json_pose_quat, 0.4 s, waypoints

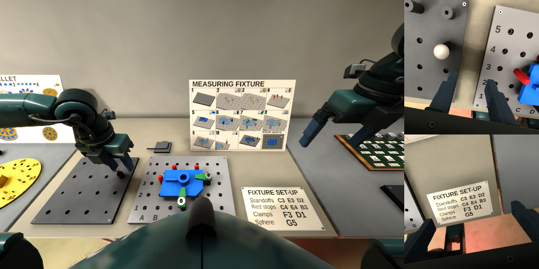R 332 -306 243, 0 0 -100, 0 -100 0, 110. L 341 245 121, 0 -1 -100, -6 -100 1, 41. Base. Head 0 44. Camera 112 0 477, 72 0 -69, 0 -100 0
{"right": {"position": [0.332, -0.306, 0.243], "rotation": [0.001, 1.000, 0.000, 0.002], "gripper": 0.110}, "left": {"position": [0.341, 0.245, 0.121], "rotation": [0.004, 1.000, -0.028, -0.001], "gripper": 0.041}, "base": [0.000, 0.000, 0.000], "head": [0.000, 0.767]}

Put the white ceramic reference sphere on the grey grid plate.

{"left": {"position": [0.365, 0.296, 0.104], "rotation": [0.000, 1.000, -0.002, -0.001]}}
